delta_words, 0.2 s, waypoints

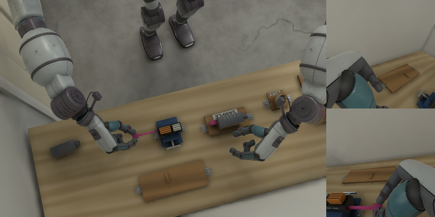R -104 1308 161, 69 71 12, 16 1 -99, 0, tips 22 44 153, 25 73 154, 9 56 78. L 246 1266 136, -70 70 13, 19 0 98, 19, tips 21 -30 153, 23 -86 155, 9 -54 93. Base. Camera 1368, 0 98 19, 100 0 0

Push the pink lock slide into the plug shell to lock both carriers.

R right 2 away 1t501513496i501488496m500500501 L open 1t500500500i499501500m500500500 B500500500
